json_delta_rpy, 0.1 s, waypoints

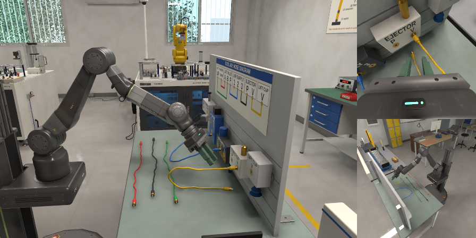R 749 -238 131, 58 -32 -75, -48 -88 0, 28. Base. Camera 544 -1083 570, 9 95 -31, 100 -9 0

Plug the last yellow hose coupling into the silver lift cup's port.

{"arm": {"position": {"x": 3.7, "y": 4.0, "z": -44.7}, "rotation": {"roll": 0.4, "pitch": 0.0, "yaw": -2.5}, "grip": 0.35}, "base": {"forward": -0.9, "left": 0.1, "turn_left": -0.1}}
